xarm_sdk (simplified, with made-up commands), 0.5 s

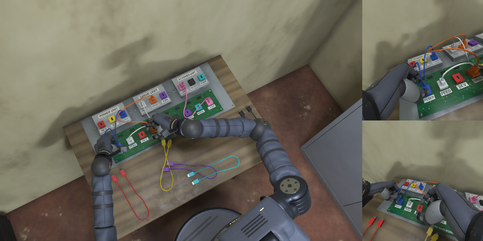R 593 -35 155, 12 55 -83, 98 -21 1, 14, tips 15 27 124, 15 67 125, 7 44 75, -10 41 66, -22 39 60. L 672 91 56, -5 -39 -92, -98 18 -2, 3, tips 16 -34 124, 16 -59 125, 6 -45 62, -11 -42 56, -22 -42 51. Base. Camera 195 187 1489, 25 -25 -94, -65 -76 3
right.set_servo_cartesian([593.0, -35.5, 155.4, 179.6, -34.2, 78.1])
right.set_gripper_position(120)
right.move_thumb(15.0, 26.9, 124.4)
right.move_index(14.9, 67.1, 125.1)
right.move_middle(6.7, 43.7, 74.6)
right.move_ring(-9.7, 40.7, 65.7)
right.move_little(-21.5, 38.8, 59.7)
left.set_servo_cartesian([672.0, 90.9, 55.7, -178.6, -22.8, -100.8])
left.set_gripper_position(27)
left.move_thumb(15.6, -34.0, 123.8)
left.move_index(16.1, -59.1, 125.1)
left.move_middle(6.3, -45.2, 62.4)
left.move_ring(-10.5, -42.4, 56.1)
left.move_little(-22.0, -41.8, 50.6)
base.move(0.0, 0.0, 0.0)

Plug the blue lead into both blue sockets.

right.set_servo_cartesian([593.3, -35.5, 155.5, 179.6, -34.2, 78.1])
right.set_gripper_position(116)
right.move_thumb(14.8, 27.0, 124.3)
right.move_index(14.7, 66.9, 125.1)
right.move_middle(6.6, 43.8, 74.8)
right.move_ring(-9.7, 40.9, 65.1)
right.move_little(-21.1, 38.9, 59.2)
left.set_servo_cartesian([670.7, 91.5, 49.1, -178.8, -22.8, -100.8])
left.set_gripper_position(0)
left.move_thumb(19.4, -67.0, 107.9)
left.move_index(22.6, -25.7, 106.4)
left.move_ring(-10.3, -42.3, 56.3)
left.move_little(-21.5, -41.4, 51.2)
